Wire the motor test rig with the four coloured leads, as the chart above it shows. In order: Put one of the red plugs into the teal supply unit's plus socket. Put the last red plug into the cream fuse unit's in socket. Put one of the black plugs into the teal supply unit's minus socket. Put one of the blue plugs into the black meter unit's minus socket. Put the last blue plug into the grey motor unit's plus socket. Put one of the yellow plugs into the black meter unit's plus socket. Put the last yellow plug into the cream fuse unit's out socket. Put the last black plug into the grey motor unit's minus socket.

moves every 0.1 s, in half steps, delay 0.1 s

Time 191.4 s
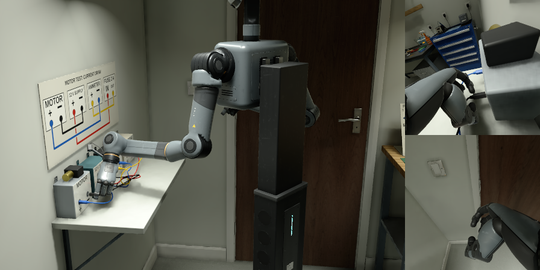C515 R525625796438577515539513591011t517527608i526566609m506544575r487541567e616607714 L401664618472596498479496598013t515475608i526435610m506456567r487458560e494612617

Lt501496499i500502500m500500504r500501504
Lr500501504
Lt501498500i500502500m500500502
L502500500t501497500i500504500
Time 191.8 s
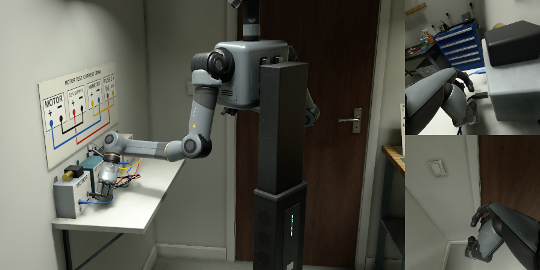C515 R524625796438577515539513591011t517527608i526566609m506544575r487541567e616607714 L402664618472596497477496597010t517472607i526435609m506457574r487459565e494612617

L504500498
L504500498t500500499i500502500
Lt501495498i500505497m500500498r500500498
Lt500500501i500501500m500499500r500501500
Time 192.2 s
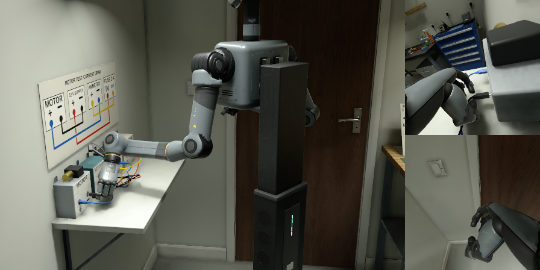C515 R524625796438577515539513591011t517527608i526566609m506544575r487541567e616607714 L402664618472596497477496597006t518470607i525438609m506457575r487459566e495612617

Lt500497499i500504498m500500499r500500499
Lt499501501i500500502m500500501r500500501
Lt500497500i500503501
Lt500497501i500503501r500500501
Lt500496500i500505500
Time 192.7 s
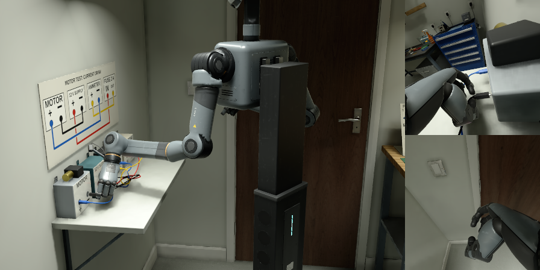C515 R524625796438577515539513591011t517527608i526566609m506544575r487541567e616607714 L402664618472596497477496597001t518467607i525442609m506456575r487460566e495612617

Lt500496500i500505500
Lt500496500i500505500
Lt501497499i500504498
Lt502488494i499511493m500500497r500500498
